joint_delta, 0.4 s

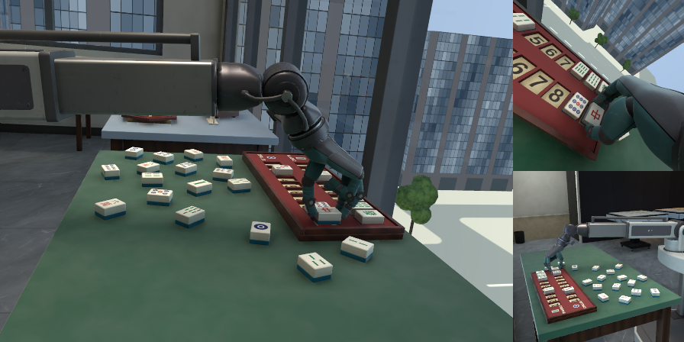R joints -2 94 198 8 -58 -13, 829 60 42, -1 1 -100, 98 22 -1, 38, tips 15 17 122, 24 71 123, 6 70 123, -8 28 65, -17 31 56. Torso joints 499. Base. Camera 669 -642 306, 4 96 -28, 100 -2 9

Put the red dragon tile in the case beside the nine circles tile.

R500494500500506500491t500505499i499497499m500497499r500500499l501500501 B500500500
